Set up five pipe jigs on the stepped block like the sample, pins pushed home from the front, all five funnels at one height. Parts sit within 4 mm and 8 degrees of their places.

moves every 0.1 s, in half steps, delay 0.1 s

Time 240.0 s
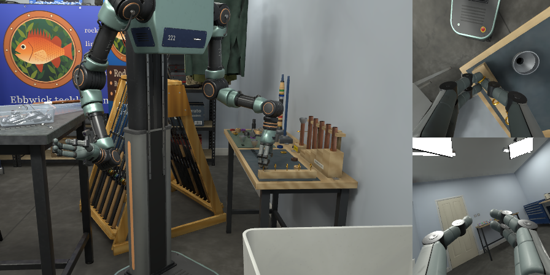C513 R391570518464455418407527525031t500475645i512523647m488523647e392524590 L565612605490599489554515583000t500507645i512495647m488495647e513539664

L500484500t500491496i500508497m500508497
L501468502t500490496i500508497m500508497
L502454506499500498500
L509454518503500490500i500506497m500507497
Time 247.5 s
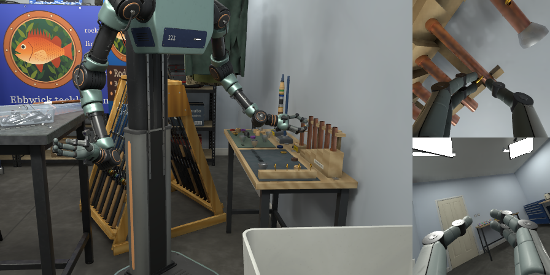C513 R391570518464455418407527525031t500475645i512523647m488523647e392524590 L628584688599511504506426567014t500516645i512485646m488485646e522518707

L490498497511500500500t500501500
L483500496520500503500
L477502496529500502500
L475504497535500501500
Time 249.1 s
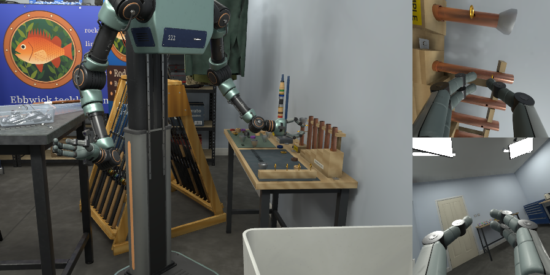C513 R391570518464455418407527525031t500475645i512523647m488523647e392524590 L624591688599510511509401511016t500517645i512484646m488484646e519524701

hold
L491498499
L481500497
L469504487497496503500
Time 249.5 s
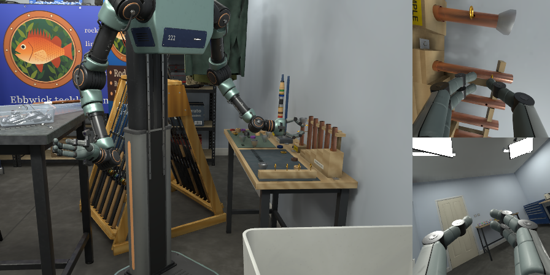C513 R391570518464455418407527525031t500475645i512523647m488523647e392524590 L623591688599511511509401511016t500517645i512484646m488484646e519523701

L462506474493492509500
L464512458489488515500
L471516443485484521500
L474518435482484524500
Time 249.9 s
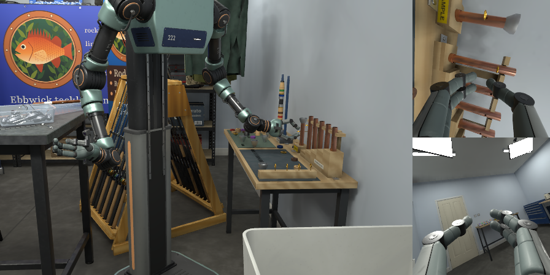C513 R391570518464455418407528525031t500475645i512523647m488523647e392524590 L615594680596522519519404520016t500517645i512484646m488484646e512525700

L476518430481484527500
L478516433481486527500
L477514436481486527500
L476514439481486529500
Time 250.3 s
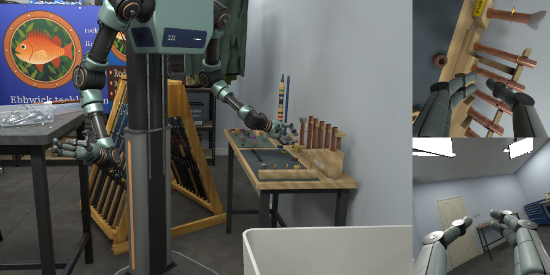C513 R391570518464455418407528525031t500475645i512523647m488523647e392524590 L609598666586544524534413537016t500517645i512484646m488484646e508528694

L476512441481486529500
L476512441481486529500
L477510442482488531500
L478506444482488531500
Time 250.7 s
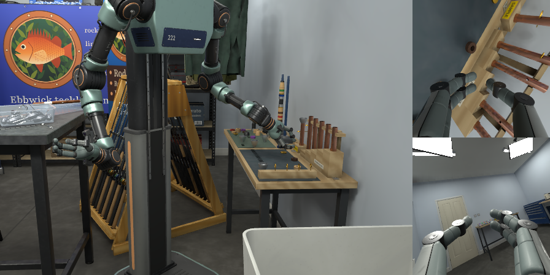C513 R391570518464455418407528525031t500475645i512523647m488523647e392524590 L604601654574563525545426550016t500517645i512484646m488484646e508531689

L477504442480488532500
L476504445482490531500
L475500448482490531500
L474498446482490531500
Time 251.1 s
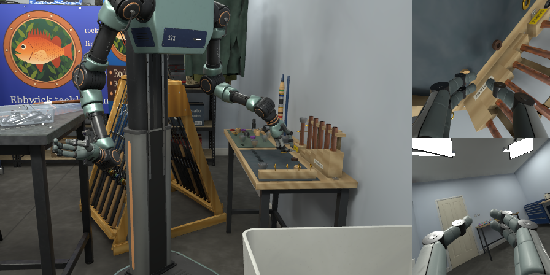C513 R391570518464455418407527525031t500475645i512523647m488523647e392524590 L598602642554581521556446563016t500517645i512484646m488484646e511534683

L473498444482490531500
L474500446482490531500
L471500445480490532500
L470500445482492531500
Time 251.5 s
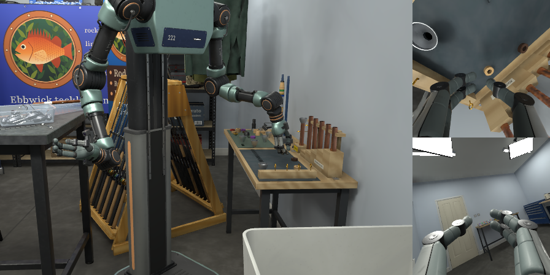C513 R391570518464455418407527525031t500475645i512523647m488523647e392524590 L592602629532594512561470574016t500517645i512484646m488484646e516536677

L470502445482492531500
L469504443482490531500
L469504443482490531500
L469504443482492531500
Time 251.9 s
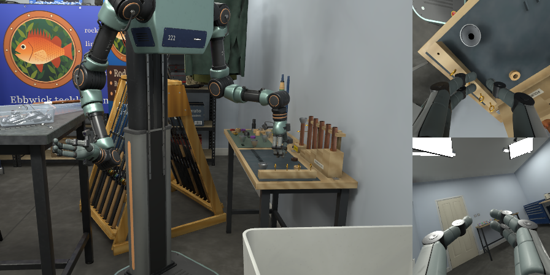C513 R391570518464455418407527525031t500475645i512523647m488523647e392524590 L584603616509600500559494580016t500517645i512484646m488484646e520537671

L470502447483492528500
L478500461487494520500
L487500477492498512500
L493500492496498506500
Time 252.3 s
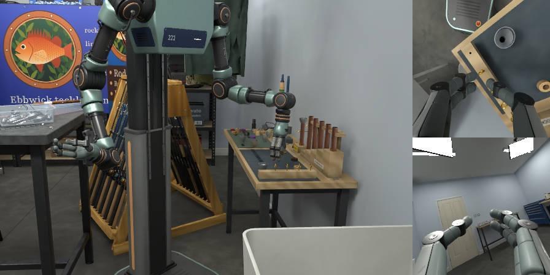C513 R391570518464455418407527525031t500475645i512523647m488523647e392524590 L578604606491599489555514583016t500517645i512484646m488484646e524538665

L497498499
L501498502500500500500
hold
hold
hold
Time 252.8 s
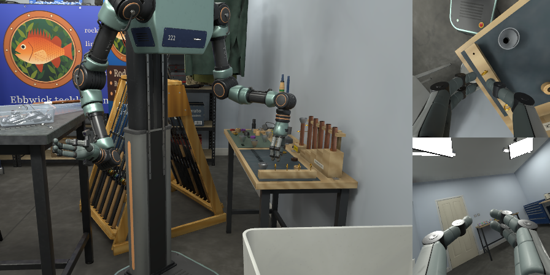C513 R391570518464455418407527525031t500475645i512523647m488523647e392524590 L577604605490599488554515583016t500517645i512484646m488484646e525538665

hold
L499500503
hold
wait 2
L501508502
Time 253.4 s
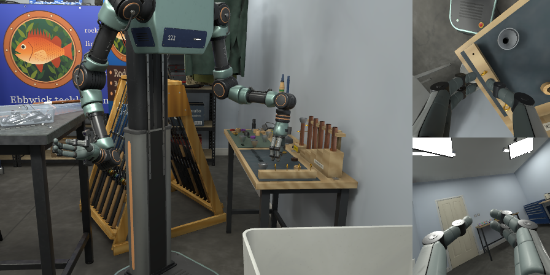C513 R391570518464455418407527525031t500475645i512523647m488523647e392524590 L577604606490599488554515583016t500517645i512484646m488484646e525538665

L499518503500502500500
L499526503
L501530502
L501524502
